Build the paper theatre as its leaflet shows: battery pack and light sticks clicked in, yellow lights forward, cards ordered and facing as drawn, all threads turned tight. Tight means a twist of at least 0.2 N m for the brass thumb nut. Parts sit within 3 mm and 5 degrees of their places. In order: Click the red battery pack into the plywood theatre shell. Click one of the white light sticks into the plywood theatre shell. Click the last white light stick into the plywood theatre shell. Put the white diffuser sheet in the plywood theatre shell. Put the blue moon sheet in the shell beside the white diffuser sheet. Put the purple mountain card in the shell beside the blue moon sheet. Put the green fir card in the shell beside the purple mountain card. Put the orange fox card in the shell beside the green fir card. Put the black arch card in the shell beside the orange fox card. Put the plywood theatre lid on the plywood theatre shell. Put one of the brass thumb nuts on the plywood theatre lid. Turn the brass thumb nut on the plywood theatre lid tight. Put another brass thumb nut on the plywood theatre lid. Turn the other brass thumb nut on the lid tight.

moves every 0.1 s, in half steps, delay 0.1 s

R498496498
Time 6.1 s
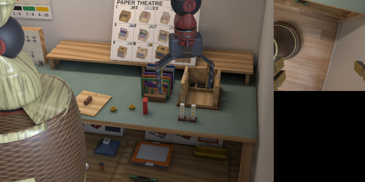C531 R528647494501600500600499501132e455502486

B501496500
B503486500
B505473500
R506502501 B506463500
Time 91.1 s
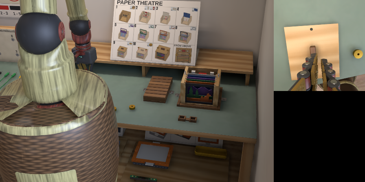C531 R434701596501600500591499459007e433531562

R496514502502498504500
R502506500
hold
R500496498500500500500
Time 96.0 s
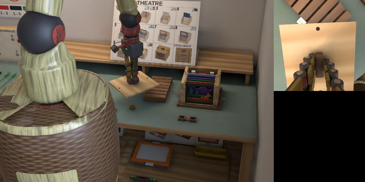C531 R484696599499600501555501416015e464532557

R616456503498538498500
R616456503498536498500
R616456501500536498500
R616454501500538496500
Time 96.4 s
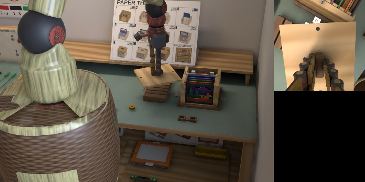C531 R510687600500600500529500404015e476530551

R614454501500538498500
R614454503500538498500
R614456503500536498500
R608468500500534498500
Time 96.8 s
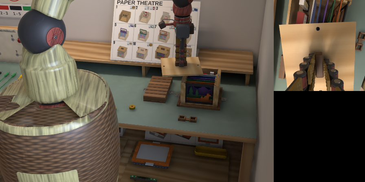C531 R536678600500600500500500400015e486532547

R596486501500532498500
R566516500500522498500
R536536499500512498500
R510536499
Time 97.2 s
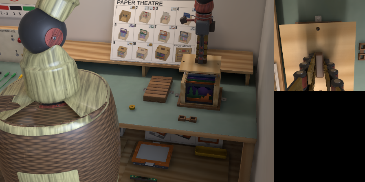C531 R558677601499600500477500403015e496539546

R500522498
R496508498
hold
hold
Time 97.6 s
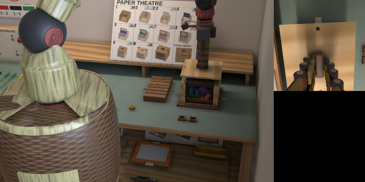C531 R559682601500600500476500403015e498544548

hold
hold
R496494498
R494494497
hold
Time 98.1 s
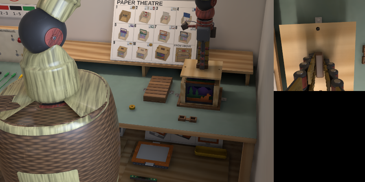C531 R559682601500600500476500403015e498544548

hold
hold
R498498498500502500500
R498502498
R498506498
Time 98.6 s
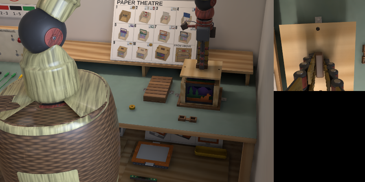C531 R558682601500600500476500403015e498544548

R498506498
R498506498
R498508498
R496510498
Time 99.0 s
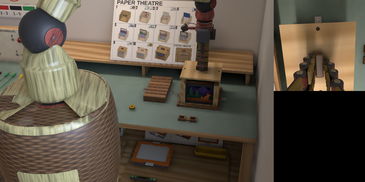C531 R559685601500600500475500403015e499545548

R496510498
R498508498
R498508498
R498506498
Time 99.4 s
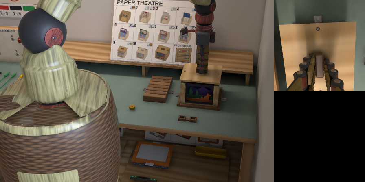C531 R558688601500600500475500403015e500547549

R498502498
R498498498
hold
hold
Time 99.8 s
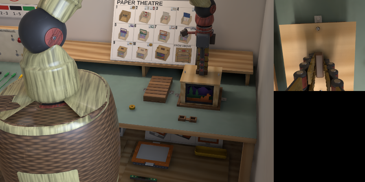C531 R559690601500600500475500403015e500548549

R498496498500500500527
hold
hold
hold
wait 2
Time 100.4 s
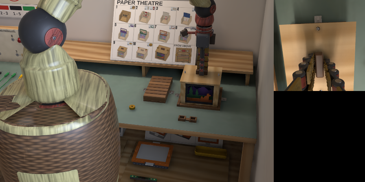C531 R559690601500600500475500403021e500549549

hold
hold
hold
hold
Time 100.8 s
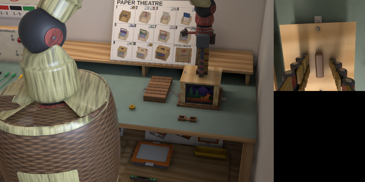C531 R559690601500600500475500403042e500548549

R496490498
R496480498
R490460497500494500500
R478438494500484500500
R455442488500464500500
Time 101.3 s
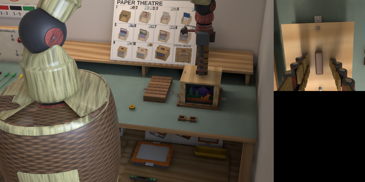C531 R558686601500600500477500403042e499545548

R427468481500440500500
R410502477500426500500
R408524479500422500500
R406538479500420500500
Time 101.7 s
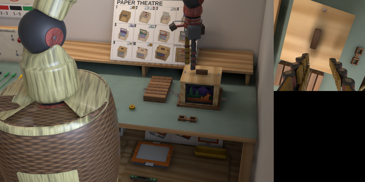C531 R544679598501600501517500401042e490534546

R406542477500420502500
R406542475500420502500
R406540475500420500500
R406540477500420500500
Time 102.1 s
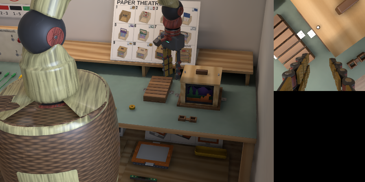C531 R527688594501600501565500424042e483533547

R406540477500420500500
R406540477500420502500
R406540477500420502500
R412538478500424500500
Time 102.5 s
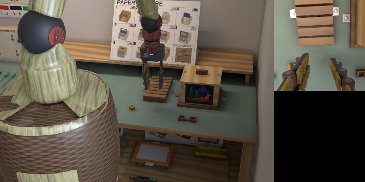C531 R504698589501600501598499482042e476534551

R418534478500432500500
R431532481500442502500
R449532485500456502500
R467528491500472500500
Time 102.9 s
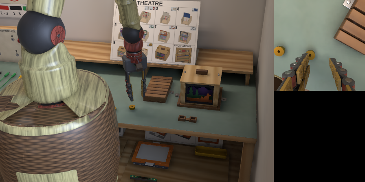C531 R486707584501600500594499534042e469538556

R482520494502488500500
R494512497
R498504498500500500500
Re507502513
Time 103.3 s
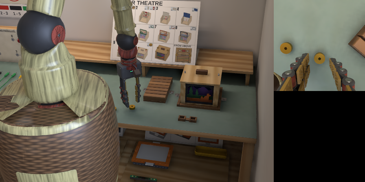C531 R482713583501600501589499545042e468542558

hold
hold
hold
R498504498
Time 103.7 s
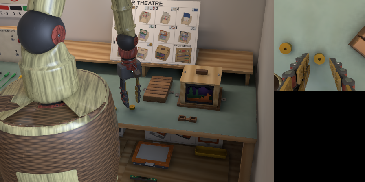C531 R482713583501600501589499546042e468542559

R498512500500500502500
R498522500
R500526502
R498520500
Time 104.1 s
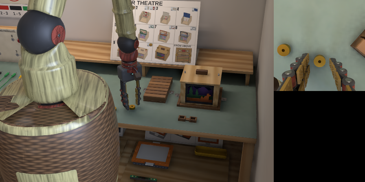C531 R482717584500600500589500545042e469545561

R498510498
R498502498
hold
hold
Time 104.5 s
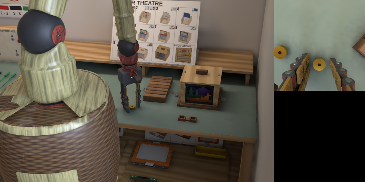C531 R482720584500600500589500545042e470548562

R498498498500500500460
R498498498500500500460
R498496498500500500460
hold
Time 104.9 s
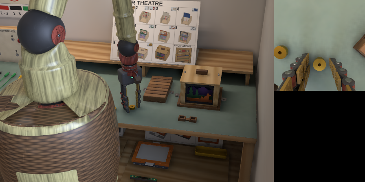C531 R482720584500600500589500545042e470548562

hold
R498498498500500500463
hold
hold
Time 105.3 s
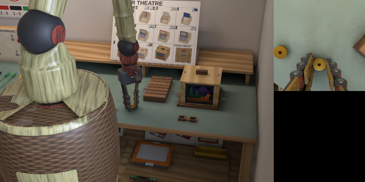C531 R482720584500600500589500545024e470548562

hold
hold
R498496498
R500484498
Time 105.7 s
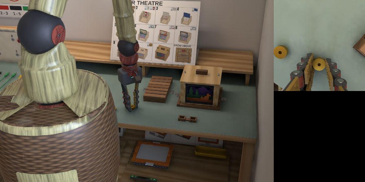C531 R482720584500600500589500545023e470548562

R506468501502496498500
R526448502502488498500
R548436505500478500500
R579434510500464502500
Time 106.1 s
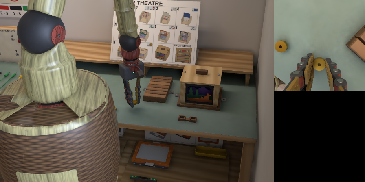C531 R486712584501600501586499551023e470543559

R601438512498454500500
R611440515500450500500
R611440515500448500500
R609440514500450498500
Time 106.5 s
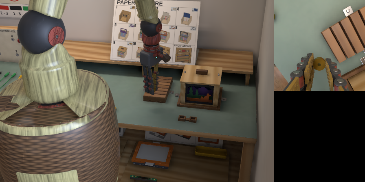C531 R508699587499600501564500577023e478535551

R609440514500450498500
R609440512500450498500
R611440513500450498500
R611440515500448498500
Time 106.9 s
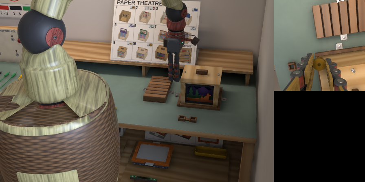C531 R529688590499600501535499594023e487533546

R609440514500448498500
R609440512500450498500
R607442512500450498500
R603452512500452498500
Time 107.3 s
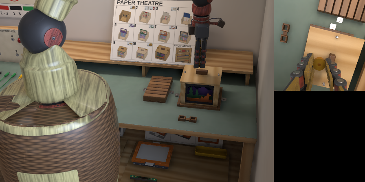C531 R554676594499600500497500600023e495534543

R595468511500456498500
R568502506500468498500
R538532504502482498500
R514538501502492498500
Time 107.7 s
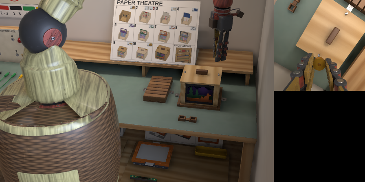C531 R574670596499600500465500594023e504542543

R502522500
R496508498
hold
hold
